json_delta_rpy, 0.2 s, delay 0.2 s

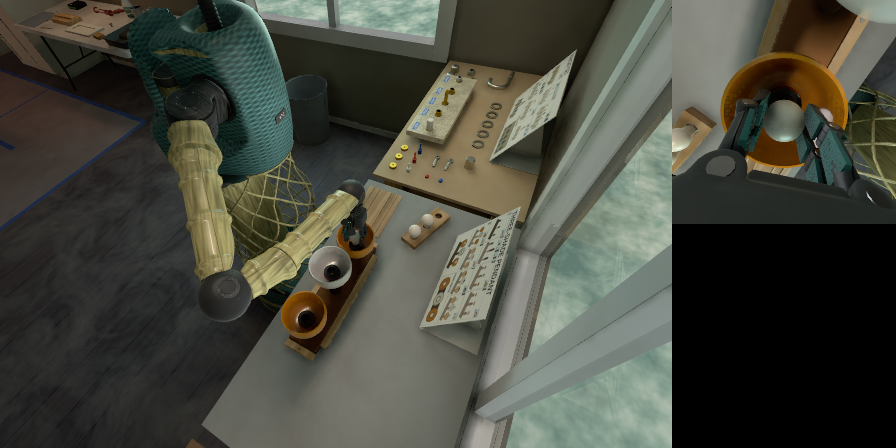R 507 -136 146, 0 0 -100, -100 -6 0, 45. Base. Camera 828 -752 1144, -33 51 -80, 90 43 -10

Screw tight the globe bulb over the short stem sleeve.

{"arm": {"position": {"x": 0.1, "y": 0.6, "z": 0.7}, "grip": 0.52}}
